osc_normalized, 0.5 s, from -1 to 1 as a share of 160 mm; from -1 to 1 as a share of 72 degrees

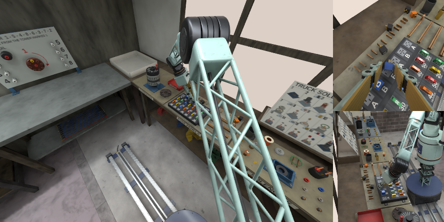R 713 643 63, 26 -45 -86, -87 -49 0, 42. Base. Camera 35 266 711, 47 48 -74, 71 -70 0

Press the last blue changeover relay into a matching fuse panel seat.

[-0.002, -0.001, -0.081, 0.001, 0.004, -0.001, 0.98, 0.000, 0.000, 0.000]
